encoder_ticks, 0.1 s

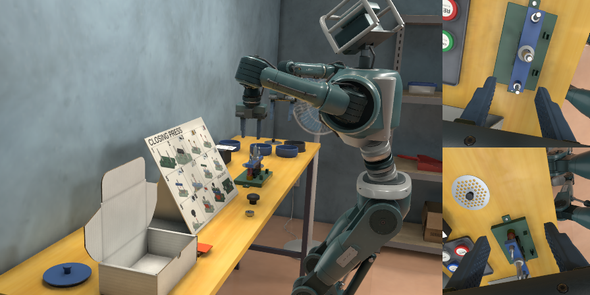R joints 113 70 -101 125 -71 83 -31, 357 -235 220, 1 23 -97, -100 8 1, 66. L joints 108 20 -104 102 -74 72 -11, 415 6 185, 1 -12 -99, -100 -2 -1, 48. Torso joints 378. Base. Camera -70 1730 544, 32 -92 -22, -94 -34 3
3333,2845,895,3470,1244,2993,1693,66,3279,2277,864,3211,1207,2871,1928,48,378,0,0,2048

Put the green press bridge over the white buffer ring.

3253,2762,891,3394,1240,2888,1623,66,3265,2463,901,3272,1227,2828,1832,48,378,0,0,2048
